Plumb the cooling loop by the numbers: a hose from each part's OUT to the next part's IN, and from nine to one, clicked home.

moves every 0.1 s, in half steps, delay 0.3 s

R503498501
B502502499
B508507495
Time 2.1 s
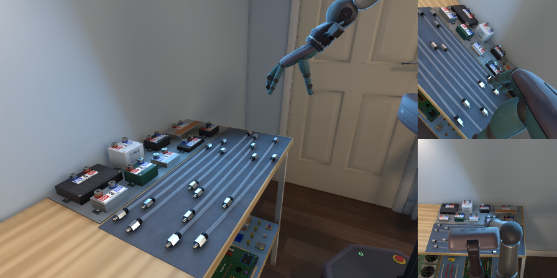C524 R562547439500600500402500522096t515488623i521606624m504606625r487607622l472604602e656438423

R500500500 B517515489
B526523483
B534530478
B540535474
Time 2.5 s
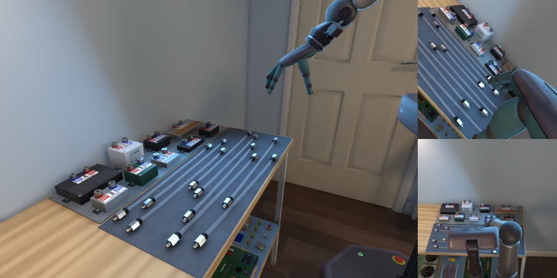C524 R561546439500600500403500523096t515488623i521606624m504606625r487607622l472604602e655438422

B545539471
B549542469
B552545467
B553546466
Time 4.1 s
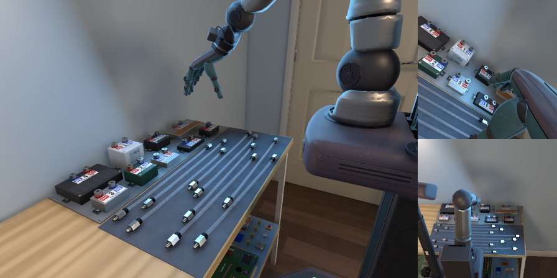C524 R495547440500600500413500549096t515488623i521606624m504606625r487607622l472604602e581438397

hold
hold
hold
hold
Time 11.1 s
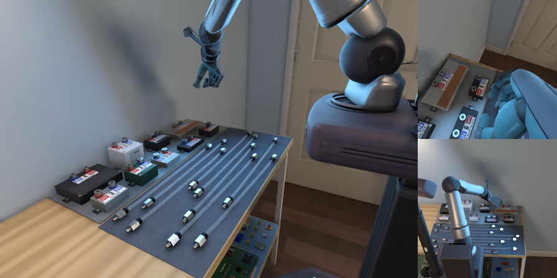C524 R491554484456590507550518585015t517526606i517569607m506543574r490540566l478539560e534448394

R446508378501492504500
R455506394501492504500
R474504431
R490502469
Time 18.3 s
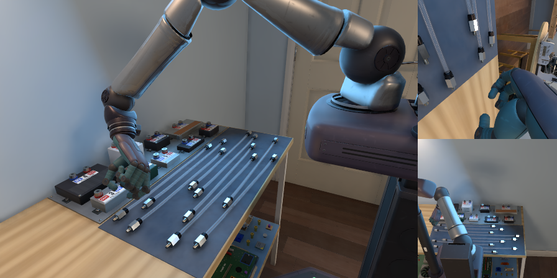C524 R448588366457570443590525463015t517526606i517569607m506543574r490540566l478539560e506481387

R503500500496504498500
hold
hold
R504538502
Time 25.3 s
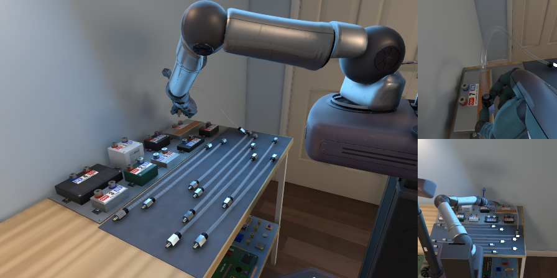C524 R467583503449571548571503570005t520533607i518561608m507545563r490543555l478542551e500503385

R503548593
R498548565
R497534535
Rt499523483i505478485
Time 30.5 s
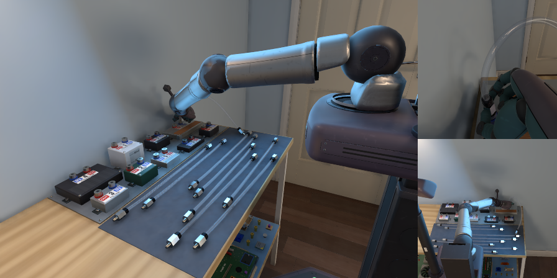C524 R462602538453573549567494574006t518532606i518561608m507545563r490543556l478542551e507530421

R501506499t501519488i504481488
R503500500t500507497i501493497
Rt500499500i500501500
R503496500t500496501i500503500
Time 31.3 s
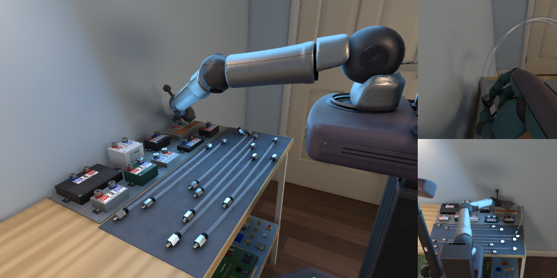C524 R462603538453574549567494574008t518531607i518562607m507545563r490543556l478542551e507529421

R501464501m500500506l500499503
R503480500m500499505r500500504l500500503
R501494499497500497500r500500502l500500502
R501498499499500499500m500500502r500500502
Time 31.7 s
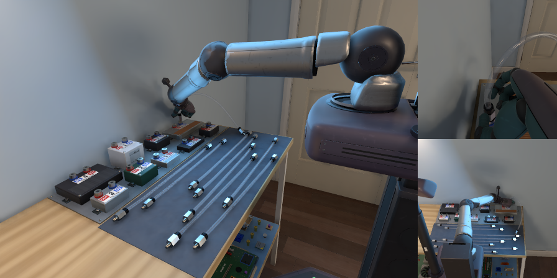C524 R462596538456579542568499573015t518526607i517567608m507544569r490541560l478540554e507520424

hold
Rt500505500i501495500r500500502l501500502
R501496499
R500496497i501495500
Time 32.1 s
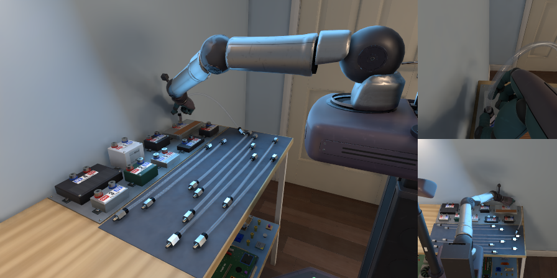C524 R462594538457581540568500573014t517527606i517567608m507543574r490541564l478540558e508517426

Rt500502500i500495500
Ri500495500
Rt500502500i500495500
Rt500503500i501495500
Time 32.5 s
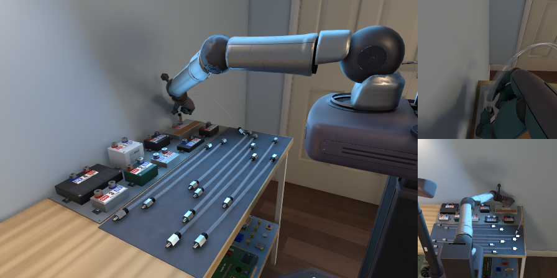C524 R462594538457581540568500573007t517531606i518562608m507544574r490541566l479539560e508517426

R504500499t500504500i501495500
R506502497t500504500i501495500
R504508499t501504497i501495497r500500499
R503514500t502515491i503485490m500500498r500500497l500500498
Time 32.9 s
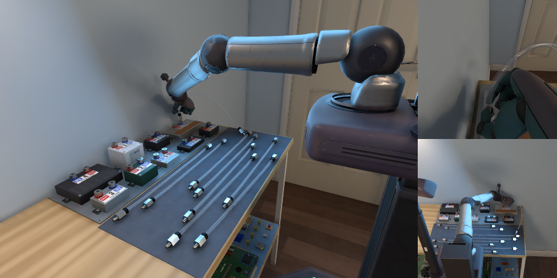C524 R462594538457581540568500573002t517533607i518557608m507544574r490541566l479539560e508517425

R501518499t503524484i505478482m500500497
R501520499t503526483i505476482m500500497r500500497l501500497
R501522499m500500497r500500497
R501524499t503525485m500500497l501501498
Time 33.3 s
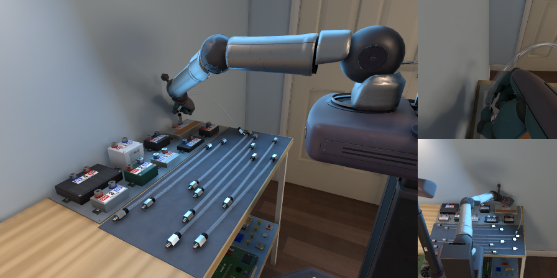C524 R463594538457581540568500573000t518534606i519555607m507544574r490541565l479539559e508518425

R503524497m500500497r500500497l500500498
Rm500500497l500500498
Ri505476484m500500497r500500497l500500498
R504520499m500500497l500501498
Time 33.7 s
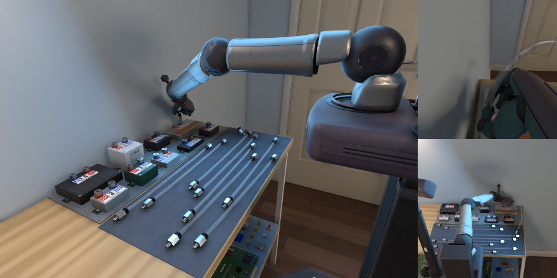C524 R462595538457581540568500573000t519536604i519556606m507544570r490541562l479540556e508519426

Rm500500497r500501497l500501498
Rm500500497l500501498
R506524500m500501498l500501498
R508528503r500501499
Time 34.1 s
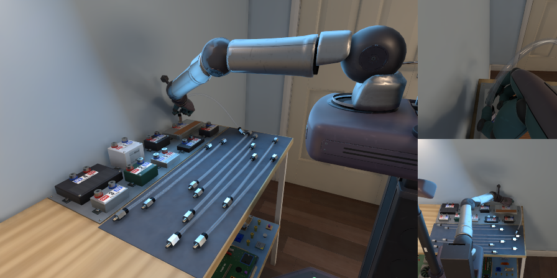C524 R462596538457581540568500573000t519536604i519556606m507544565r490540559l478541553e508519426

R508532503
R506530503r500501499
R504526499r499501499
hold
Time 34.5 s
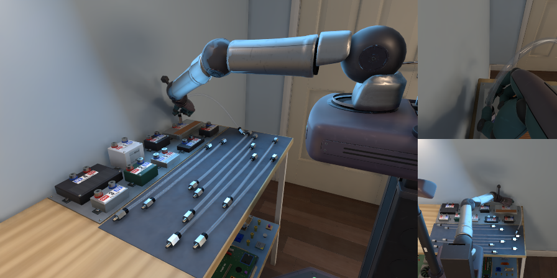C524 R462597538457581540568500573000t519536604i519556606m507545563r490542556l478542551e508520426

hold
R504518499
R504512499
R503506497i505477485
R503502497
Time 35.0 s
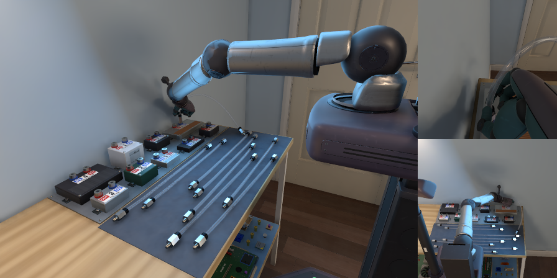C524 R462597538457581541568500573000t519536603i519556605m507545563r490543556l478542551e509521426

R502496496
R502492496i505476484
hold
Ri506476482
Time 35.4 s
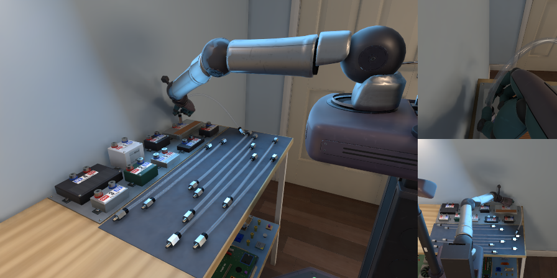C524 R463596538457581540568500573000t518536604i519556606m507545563r489543556l478542551e508520426

Rt503525483
hold
R501498499
Ri506476482
Rt502517489i504483488m500499502r500499502l500499501
Rt500503498i500499497m500499506r500498506l500499503
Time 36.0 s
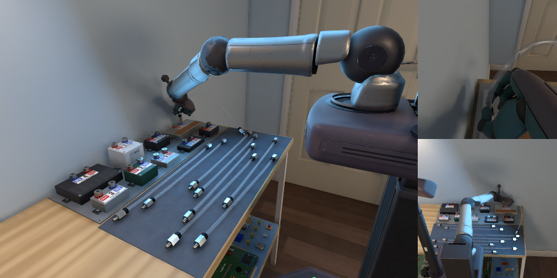C524 R463595538457581540568500573000t518536605i519556607m507545563r489543556l478542551e508518425

Rt499491502i498511500m500499510l501498506
Rt499488502i498513500
Rt499488502i498512500r500500502
Rt500495500i500505501m499500502r500500502l500500502
Rt500500499i500500501
R506496497i500498500r500500502l500500502
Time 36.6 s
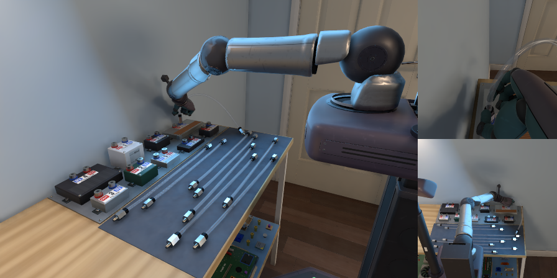C524 R462595537457581540568500573010t517529607i518565607m507543572r490541562l478540556e508518425

R516488488r500500502
R525478471
R527472439494504500500r500500502
R521470409486508500500
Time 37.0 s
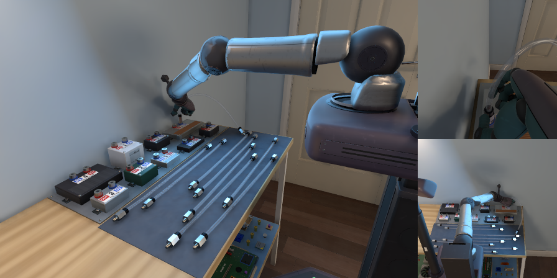C524 R463595537457581540568500573016t517525606i517569608m506543574r490541564l478539558e508518425

R507476384476514498500
R493486370470518498500
R482494364466522496500
R475500362463522496500e501450466
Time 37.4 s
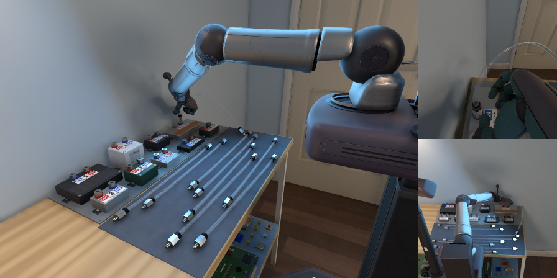C524 R466592529458582539570502572016t517525606i517569608m506543574r490540566l478539559e505509417

R470502363459524494500
R470504366458524496500
R468504366456524497500
R469504367456524497500
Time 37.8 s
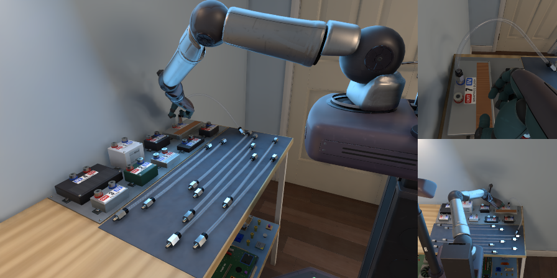C524 R464590506463589528577513562016t517525606i517569608m506543574r490540566l478539559e503498407

R469504370455524496500
R472504373456526494500
R473504375456526494500
R476502375456526494500
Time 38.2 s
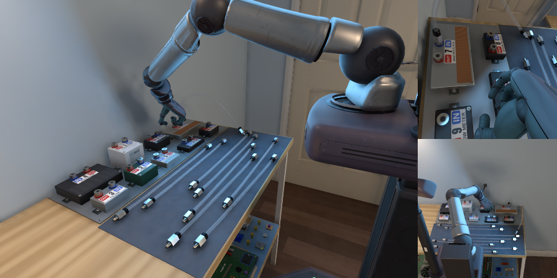C524 R459591483467594511585525546016t517525606i517569608m506543574r490540566l478539559e504492404

R477500376455524496500
R480496376456526497500
R481496378456526497500
R481494375456526497500
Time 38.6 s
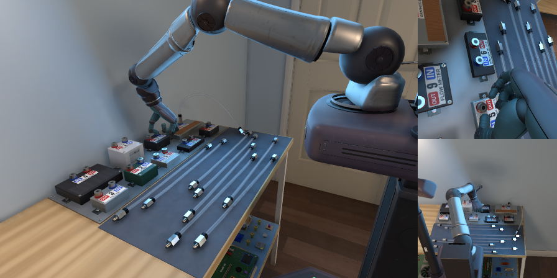C524 R454592460470595492592531525016t517525606i517569608m506543574r490540566l478539559e504492405

R481494375455524496500
R480494373455524496500
R482496372455526496500
R480496368456526497500
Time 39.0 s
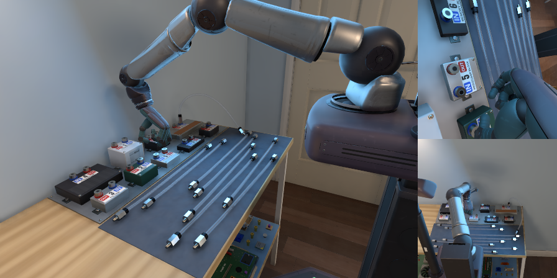C524 R450592438470591473595532503016t517525606i517569608m506543574r490540566l478539559e505492405

R482496366458526496500
R480496365459524497500
R480496365461524496500
R480498365462522497500
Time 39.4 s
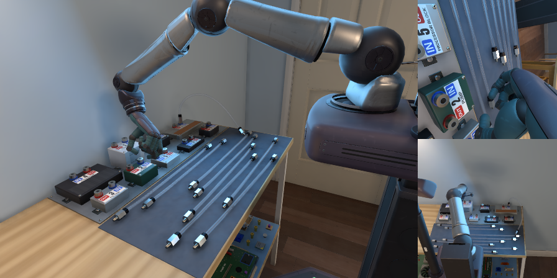C524 R447591416466583456594528481016t517525606i517569608m506543574r490540566l478539559e504493406

R483506374465520497500
R485512388470518498500
R491510426479512498500
R497504462
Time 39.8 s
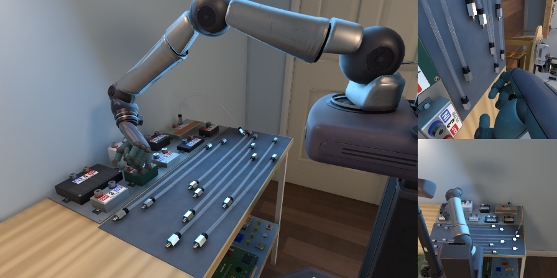C524 R442590392461572443591519462016t517525606i517569608m506543574r490540566l478539559e504494404

hold
hold
hold
hold
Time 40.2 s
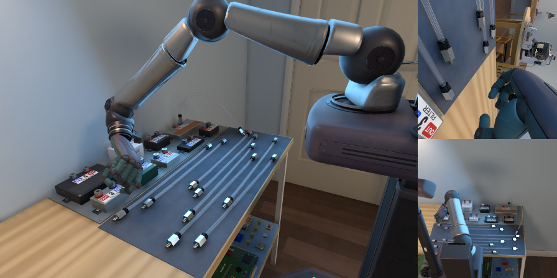C524 R440592376457564437587512453016t517525606i517569608m506543574r490540566l478539559e503496403

hold
R503498503
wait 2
R500508500499514499500e499500496
R499518499497530494500
R497526497496540493500
R499526499496544493500
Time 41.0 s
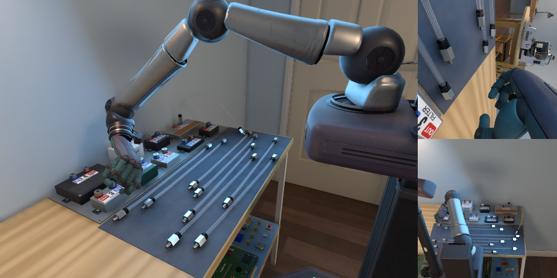C524 R440592376457564437587512453016t517525606i517569608m506543574r490540566l478539559e503497403

R499524499496544493500
R500522497497544491500
R499522496497542491500
R499524496496542493500
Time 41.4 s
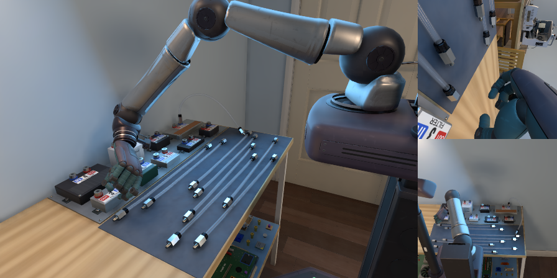C524 R439596376448565445577508436016t517525606i517569608m506543574r490540566l478539559e503495404

R497530497496540493500
R499536499496536493500
R497542497497524494500
R499546499
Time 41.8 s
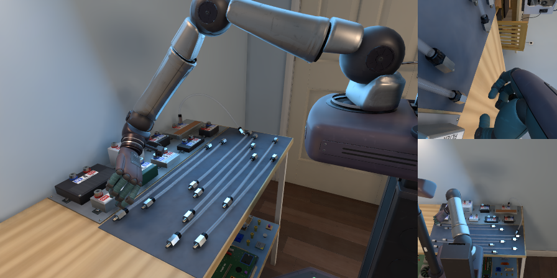C524 R438600376438567458558503419016t517525606i517569608m506543574r490540566l478539559e504493405

R499540499500504500500
R499534501
R497524503
R501508501t501497501
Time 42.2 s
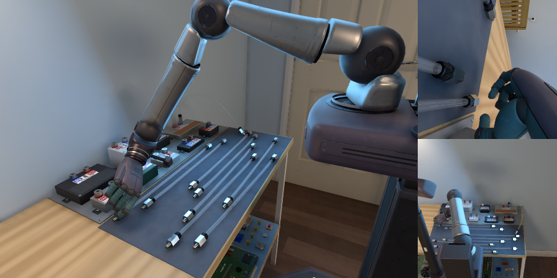C524 R437607376435568467544500410015t515526606i517569608m506543574r490540566l478539559e504496407

R513500496
R527500488t500496501
R537498481
R543498479
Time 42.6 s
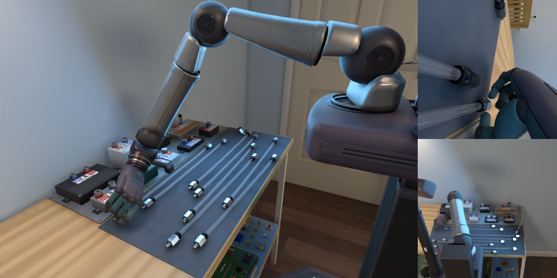C524 R437612376434568469543500410013t517528606i517569608m506543574r490540566l478539559e503499407

R543496479t500501500e503480494
R542496480
R529486487
R517476495500498500500
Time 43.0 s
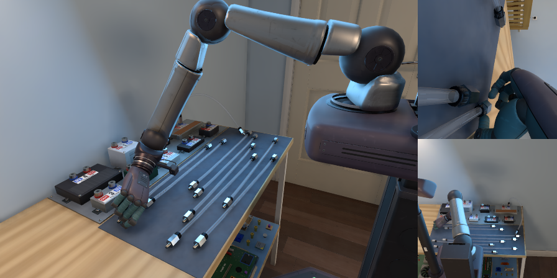C524 R442612373434568468544500410017t517524607i517569608m506543574r490540566l478539559e504497407

R507468502501488501500t500501500
R504468504503476503500
R500470506505466506500
R503472506505460506500
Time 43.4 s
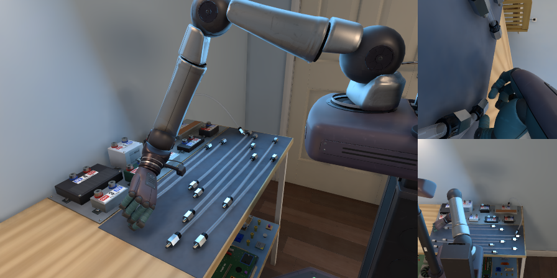C524 R447610370434568468544500410016t517525607i517569608m506543574r490540566l478539559e505493407

R504476507505456506500
R505478506505456506500
R505480506505456506500
R505480506505456506500
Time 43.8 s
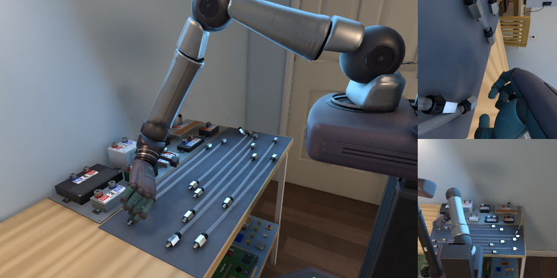C524 R447605371439567459558504419016t517525607i517569608m506543574r490540566l478539559e505491405

R505478506505456506500
R507478507505458506500
R506484503504470504500
hold
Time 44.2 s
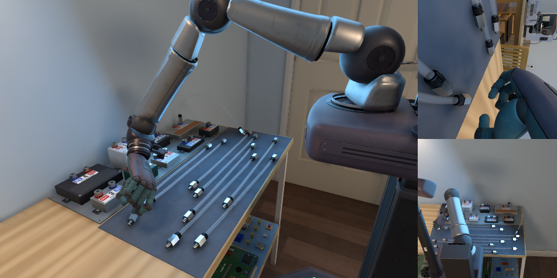C524 R448602371449567446577508437016t517525607i517569608m506543574r490540566l478539559e504492402

hold
R504498502
hold
R503500500500498500500
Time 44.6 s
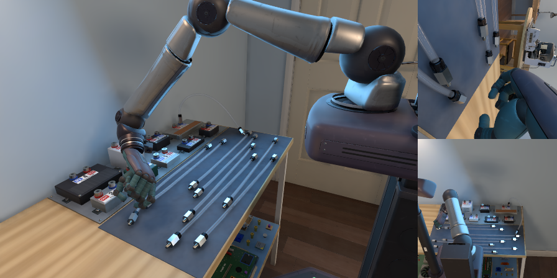C524 R449599372458567439588512453016t517525607i517569608m506543574r490540566l478539559e503493400

R501508501504486499500
R501520504509474497500
R498528504511466498500
R498530504511462498500
R499528501513462496500
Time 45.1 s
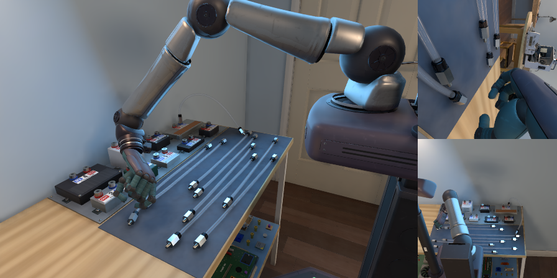C524 R449600372461568438590512458016t517525607i517569608m506543574r490540566l478539559e503494399

R500530503514464498500
R500534500510472499500
R501536501506482500500
R501534501
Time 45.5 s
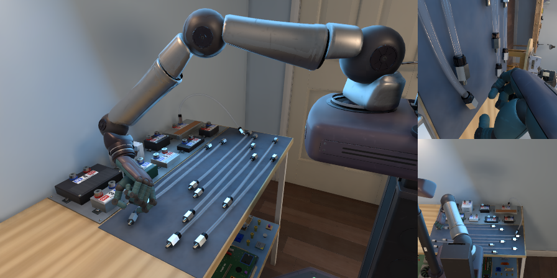C524 R449606372477573436597512479016t517525607i517569608m506543574r490540566l478539559e500504396

R504528502
R503516500
R503506500500500500500
hold
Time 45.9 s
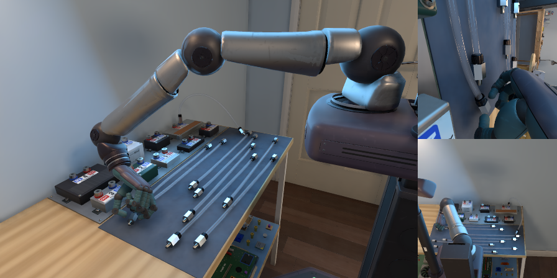C524 R449612373484576437599512490016t517525607i517569608m506543574r490540566l478539559e499513393

hold
hold
R501500499500498500500t500505500i500495501
hold
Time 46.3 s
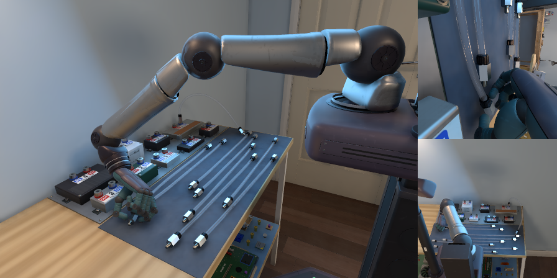C524 R449613372484576437599512490016t517525607i517568607m506543574r490540566l478539559e499515393

hold
Ri501494500
Rt500497500
Ri501494499
Ri501494499
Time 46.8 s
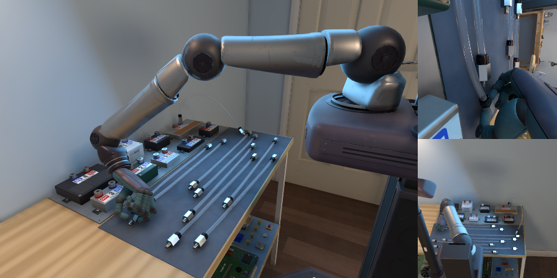C524 R450613372485576437599512491010t517529607i517566608m506543574r490540566l478539559e499516393

hold
Ri501495500
Ri501495500
R499492501i501494500
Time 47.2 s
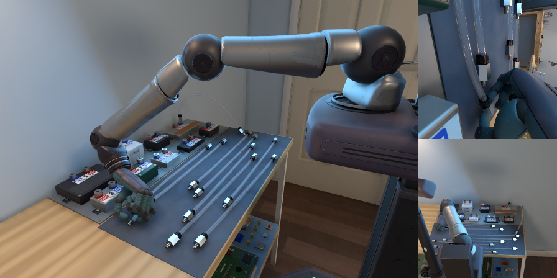C524 R450613372485576437599512491011t517527607i518561608m506543574r490540566l478539559e499516393

R499480501i501494499
R500464500t501506498i501495497r500500499
R503452500t501515494i502489492m500500497r500500497l501500498
R504460499t501516493i502489492
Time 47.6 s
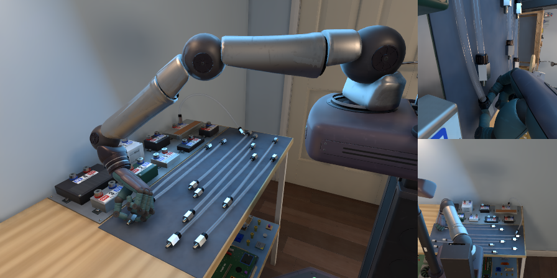C524 R449613372485576437599512491009t517526607i519557609m506543574r490540566l478539559e499516393

R503476500i502487492m501500497r500500497l501501497
Rm501500497r500500497
Ri502485492m500500497l501500498
Rm500500497r500500497l500500498
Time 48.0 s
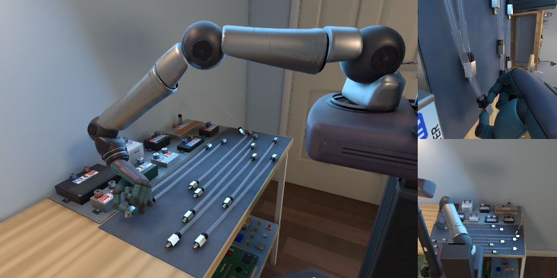C524 R449606372485576437599512491006t518529608i519558608m506543571r490540564l479540557e499510393

R504500502
R504512502m500500497r500501497l500500498
R504526502
R503536503m500500497r500501497l500501498
